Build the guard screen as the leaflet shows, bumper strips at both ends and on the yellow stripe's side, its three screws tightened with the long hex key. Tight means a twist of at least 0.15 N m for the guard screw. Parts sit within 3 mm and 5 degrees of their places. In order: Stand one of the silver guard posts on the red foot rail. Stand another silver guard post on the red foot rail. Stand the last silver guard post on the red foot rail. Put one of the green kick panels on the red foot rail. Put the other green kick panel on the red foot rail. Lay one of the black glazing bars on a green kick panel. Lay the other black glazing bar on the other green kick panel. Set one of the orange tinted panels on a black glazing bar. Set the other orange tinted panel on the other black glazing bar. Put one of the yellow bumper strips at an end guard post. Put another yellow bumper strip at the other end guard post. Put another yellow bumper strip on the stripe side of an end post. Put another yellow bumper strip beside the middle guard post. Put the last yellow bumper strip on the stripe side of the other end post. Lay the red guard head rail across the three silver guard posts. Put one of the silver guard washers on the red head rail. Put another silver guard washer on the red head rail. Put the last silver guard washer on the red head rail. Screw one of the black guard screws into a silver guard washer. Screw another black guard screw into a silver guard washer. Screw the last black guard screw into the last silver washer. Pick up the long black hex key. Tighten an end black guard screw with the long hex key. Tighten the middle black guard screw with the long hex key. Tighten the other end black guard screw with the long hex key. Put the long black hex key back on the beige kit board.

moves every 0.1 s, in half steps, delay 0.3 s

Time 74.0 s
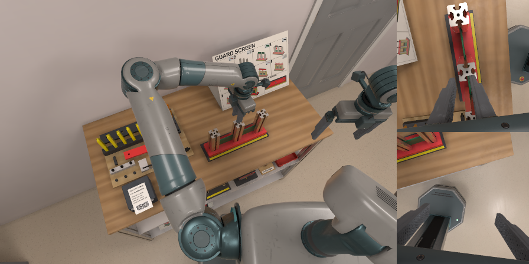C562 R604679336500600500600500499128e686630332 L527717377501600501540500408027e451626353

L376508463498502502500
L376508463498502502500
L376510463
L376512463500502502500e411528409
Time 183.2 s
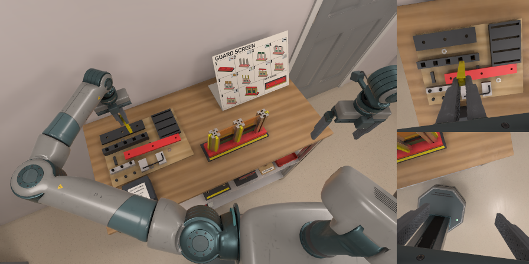C562 R603679336500600500600500499128e686630332 L412711373500600501591499541011e390645289

L628482501e526466556
L630484501e530466560
L628484501e536462564
L630486501e542464570
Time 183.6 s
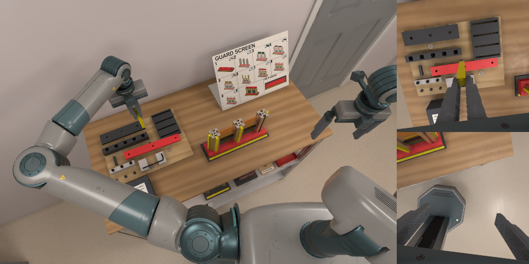C562 R603679336500600500600500499128e686630332 L431702373499600500591500541011e393640296

L630486503e546462572
L630486503e553462576
L628486503500502498500e561462578
L628486503e565466578
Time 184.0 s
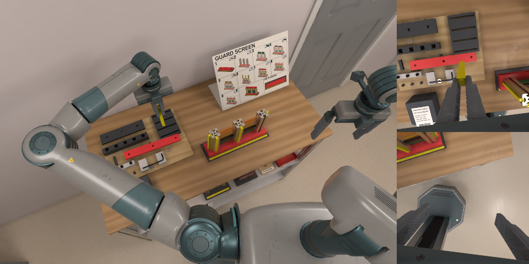C562 R603679336500600500600500499128e686630332 L454700374499600500591500541011e399633307

L628486501e571464576
L628486501
L628486501
L628486503
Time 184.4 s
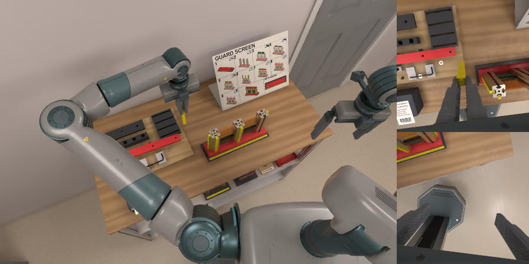C562 R603679336500600500600500499128e686630332 L477698375500600500592500540011e409626320

L628486503
L628486503e600470565
L628486503e604470561
L628486501e610474557
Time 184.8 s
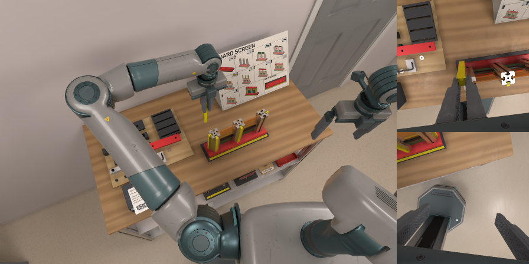C562 R604679336500600500600500499128e686630332 L500696376500600500592500540011e424620334

L626486501e610480551
L626486501
L626486503
L626486503
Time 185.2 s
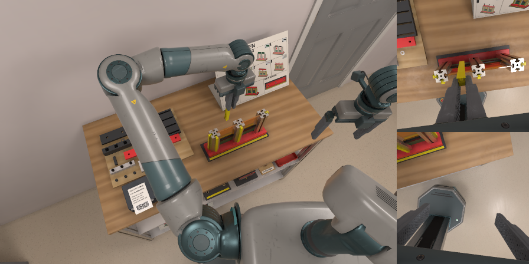C562 R604679336500600500600500499128e686630332 L524693376500600500592501540011e443614345

L626488501
L622494501
L610504501
L576518501
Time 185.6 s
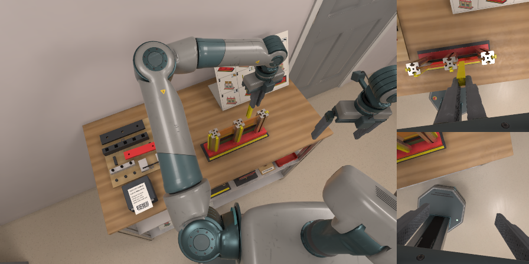C562 R604679336500600500600500499128e686630332 L547691377500600500592500540011e464611352

L540526500
L510522498
hold
hold
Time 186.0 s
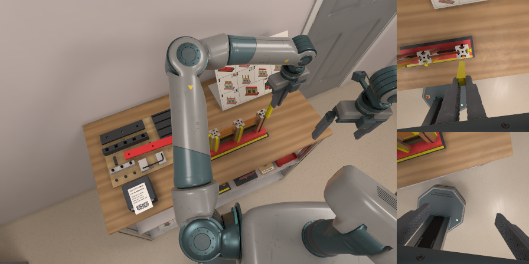C562 R604679336500600500600500499128e686630332 L565693378500600500592501540011e483612356

hold
L500498498
hold
hold
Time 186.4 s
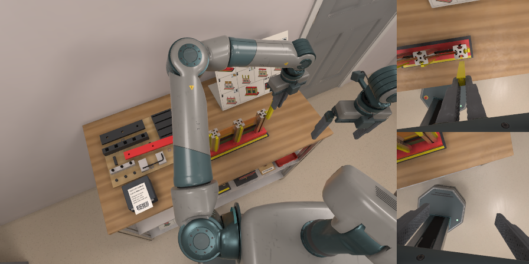C562 R604679336500600500600500499128e686630332 L565695378500600500592500540011e484613357

L494498496
L492498496
hold
hold
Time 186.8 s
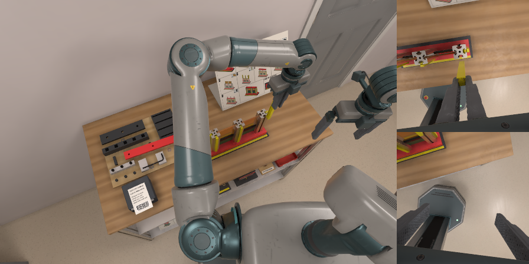C562 R604679336500600500600500499128e686630332 L566695378500600500592500540011e484614357

hold
L496502506504500502500
L492504512
L492506512504500502500
L494508508504500500500
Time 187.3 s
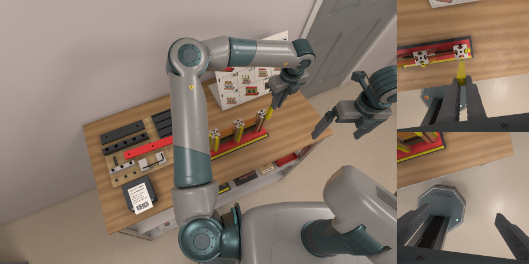C562 R604679336500600500600500499128e686630332 L565695378500600500592500540011e483613357

L496510502
L496510500
L498508498
L498508498
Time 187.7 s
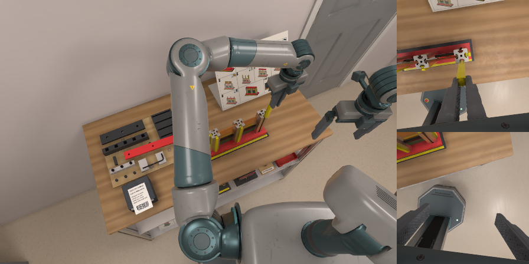C562 R604679336500600500600500499128e686630332 L564696380499600502592500540011e484614357

hold
hold
hold
L498512498
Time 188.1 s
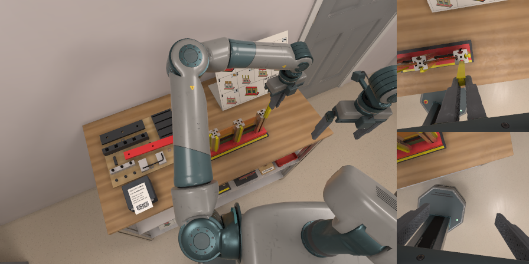C562 R604679336500600500600500499128e686630332 L564698380499600503592499540011e484615358

L498530498
L498560498
L498582498e510542518
L496600498e512550520
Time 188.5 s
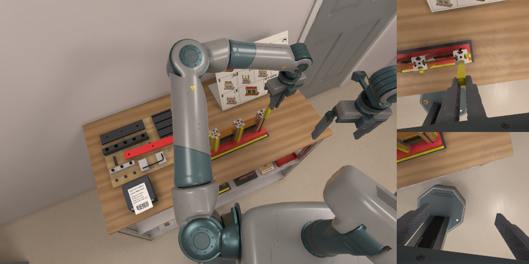C562 R604679336500600500600500499128e686630332 L564700380499600503592499540011e484615358

L498604498
L498602498
L498592498
L496570498
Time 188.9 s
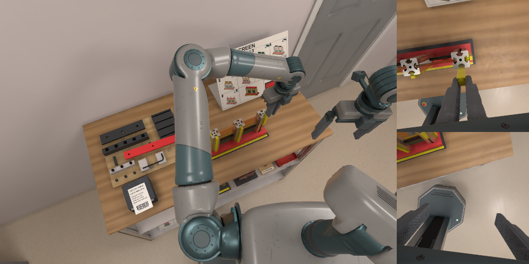C562 R604679336500600500600500499128e686630332 L564715380499600502592500540011e485622361

L496546498
L498526498
L498516498
L498508498
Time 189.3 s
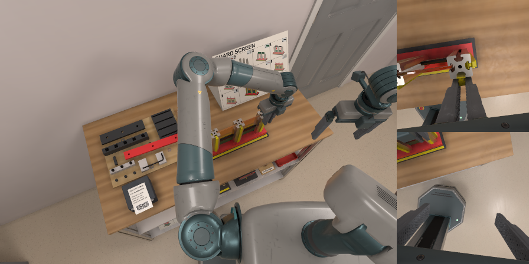C562 R604679336500600500600500499128e686630332 L564731380499600502592500540011e487632364

hold
hold
L498500498500500500515
hold
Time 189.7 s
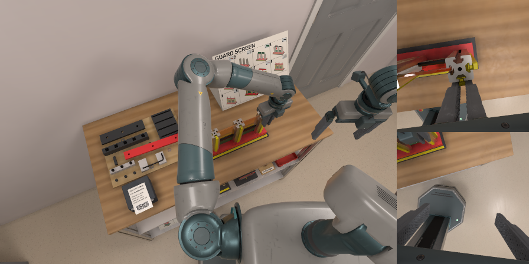C562 R604679336500600500600500499128e686630332 L564734380499600503592499540011e487634364

hold
hold
L498488498
L498474498
L496446498
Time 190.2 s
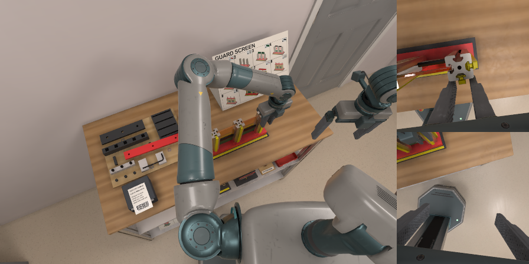C562 R604679336500600500600500499128e686630332 L564734380499600502592500540026e487634364

L494414498
L476400496500508500500
L444404492500518500500
L412434489498530502524
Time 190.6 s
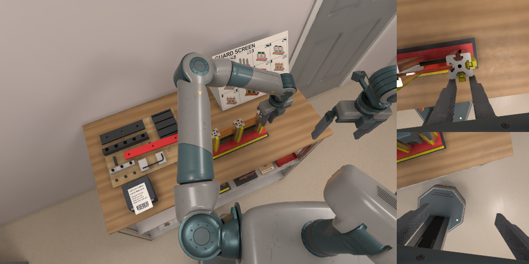C562 R604679336500600500600500499128e686630332 L564730380499600503592500540026e487632364

L388470487496538502500
L378500487496542502500e392506477
L376514487496542502500
L376516487496542502500
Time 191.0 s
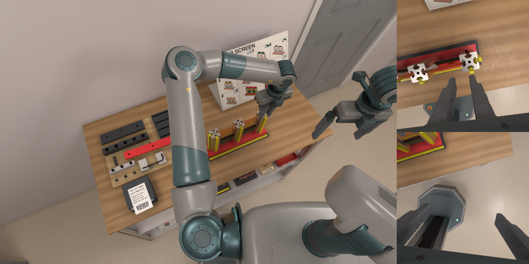C562 R604679336500600500600500499128e686630332 L556714380499600503595500531027e476623360

L376516485496542502500
L374516485496544502500
L374516485496544502500e398524453
L374516487496544502500e404524449
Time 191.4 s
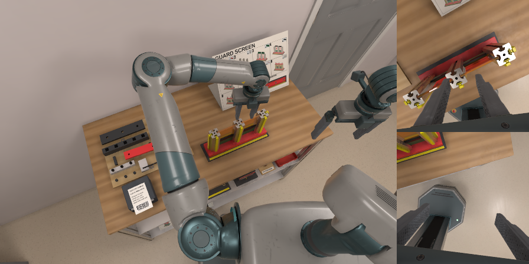C562 R604679336500600500600500499128e686630332 L534715378499600501600501505050e456624355

L376516487496542502500e408524445
L376516487498542502500e412526441
L376518487498542502500e416524437
L376516485498544502500e418528433
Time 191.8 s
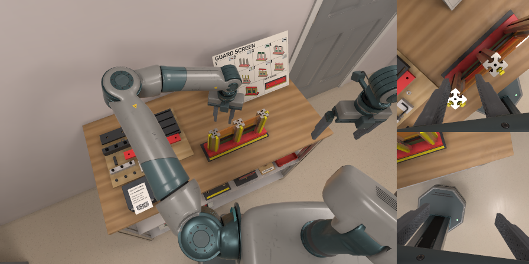C562 R604679336500600500600500499128e686630332 L512718376499600499597501477050e436629347

L376516485496544502500e424528431
L376516485496544504500
L376516487496542504500
L378516489498544502500
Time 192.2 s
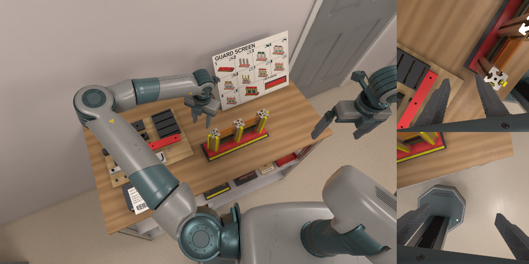C562 R604679336500600500600500499128e686630332 L489722374498600498588501452050e419633334

L378516487498544502500
L376518487498544502500e450526426
L376522487498542504500e460522434
L386538487496540504500
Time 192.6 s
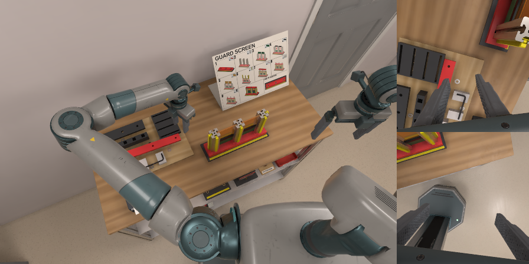C562 R603679336500600500600500499128e686630332 L467725372496600497571501430050e406639320

L404564489498534502500
L432590490498524502500
L462606496500514502500
L486600498
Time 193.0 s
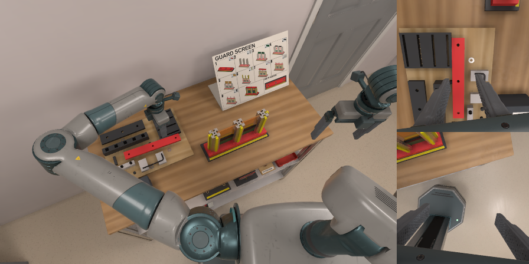C562 R603679336500600500600500499128e686630332 L444730370494600497550500414050e397644307

L498576498e510522524
L502546498e508510518
hold
hold
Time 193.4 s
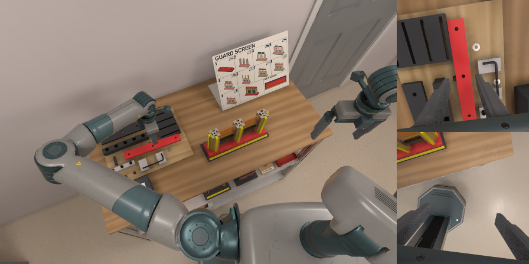C562 R603679336500600500600500499128e686630332 L435748369493600496540499408050e395651305

L502498498
hold
hold
hold
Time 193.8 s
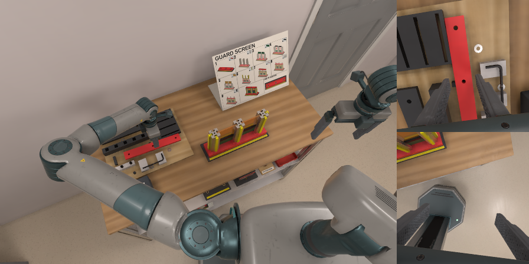C562 R603679336500600500600500499128e686630332 L435754369493600497540500408050e396652307

hold
L504496498
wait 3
L502514498
L502532498
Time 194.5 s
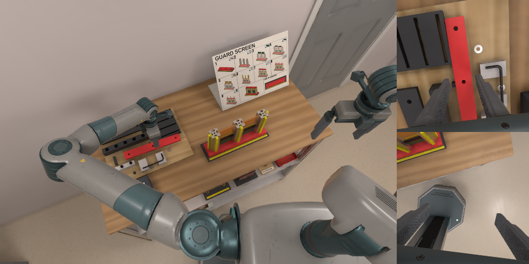C562 R603679336500600500600500499128e686630332 L435754369493600497540500408050e396652307

L502552498
L502558498
L502546498
L500528498
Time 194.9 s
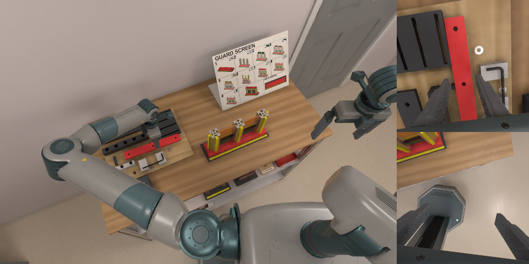C562 R603679336500600500600500499128e686630332 L435757369493600497540500408050e396653308

L500510498
hold
hold
L502498498500500500460
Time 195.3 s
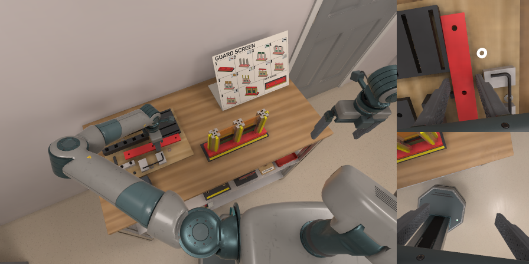C562 R603679336500600500600500499128e686630332 L435765369493600497540500408050e398657310

L502498498500500500460
L502498498500500500461
hold
L500496498
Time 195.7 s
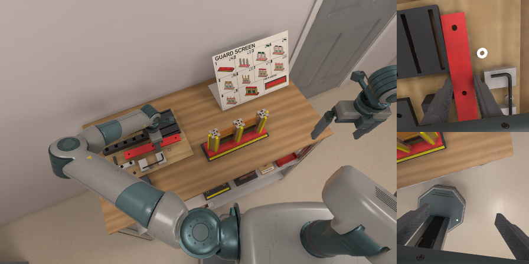C562 R603679336500600500600500499128e686630332 L435766369493600497540500408039e398657310

L500486498
L502472498
L502462498
L502462498
L502474498
hold
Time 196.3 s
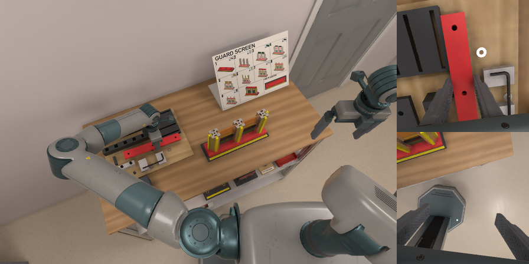C562 R603679336500600500600500499128e686630332 L435763369493600497540500408039e397656309

hold
hold
hold
L500482498e504488506
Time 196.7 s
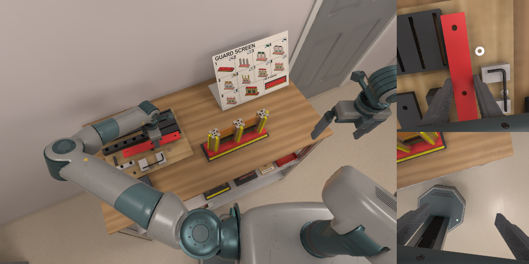C562 R603679336500600500600500499128e686630332 L436759369493600497540500408039e397655308

L500462498
L502430498
L504404498
L516386500
L534384500
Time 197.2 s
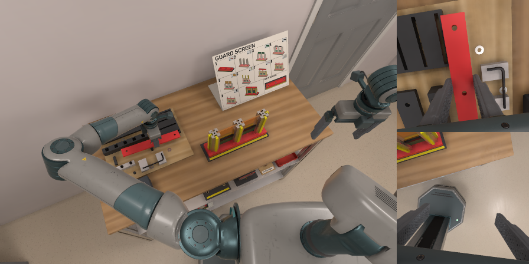C562 R603679336500600500600500499128e686630332 L435755369493600497540500408039e396653308

L564402504e516458526
L592426507500500500500e530460552
L612450509500500498500e540464568
L622464509e549466576
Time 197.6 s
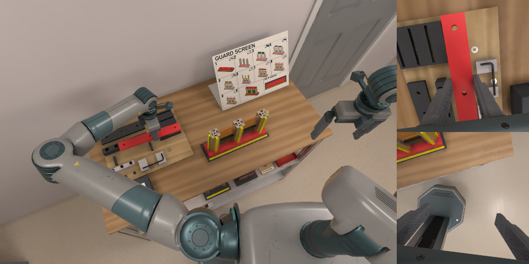C562 R603679336500600500600500499128e686630332 L439736370493600497540500408039e395648304

L624472509
L626474509502502496500
L626474509
L626476507502500496500e571476580
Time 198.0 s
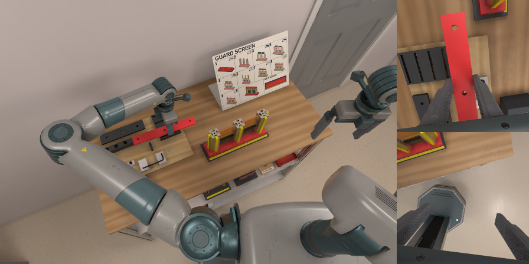C562 R603679336500600500600500499128e686630332 L459727372494600497540500408039e401641314

L626474509e575470578
L624474509502500496500e583472575
L624474509e584476571
L624474509502500496500e588480567
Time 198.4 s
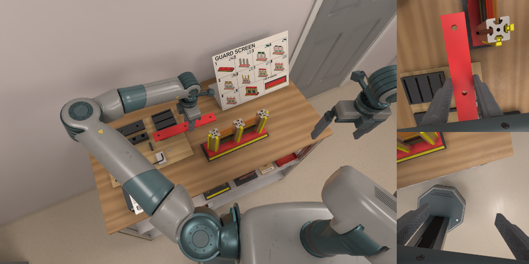C562 R603679336500600500600500499128e686630332 L481723373495600498540500408039e413637329

L624474509e592482565
L624474509502500496500e598482561
L624474509e598482555
L622478509502500496500e602486551
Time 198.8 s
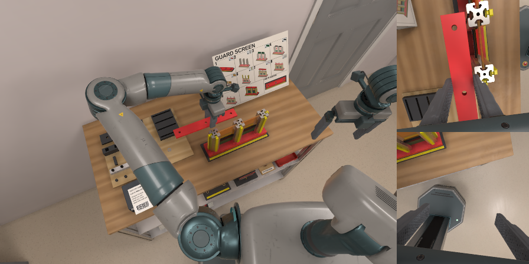C562 R604679336500600500600500499128e686630332 L504719376497600499540500408039e428631342

L614494507e598498547
L600514507502500496500e588510541
L566530504
L532536500
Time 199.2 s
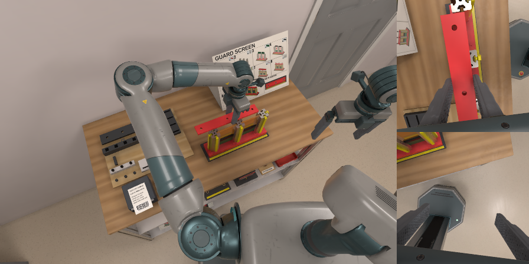C562 R604679336500600500600500499128e686630332 L526715378498600500540500408039e446628352

L508524498
hold
hold
L498498498
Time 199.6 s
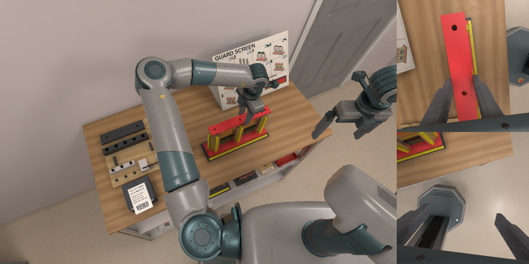C562 R604679336500600500600500499128e686630332 L538720379499600500540500408039e458630358

hold
hold
hold
L496498496
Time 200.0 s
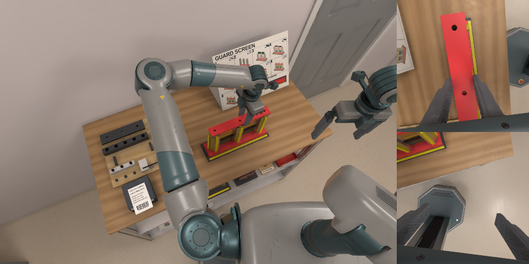C562 R604679336500600500600500499128e686630332 L538721378500600500540500408039e458631358

L494498496
hold
hold
hold
L500504498
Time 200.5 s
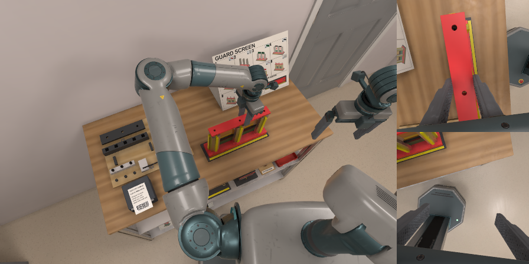C562 R604679336500600500600500499128e686630332 L538721378500600500540500408039e458631358

L500512498
L498516498
L498514498500498500500
L498510498
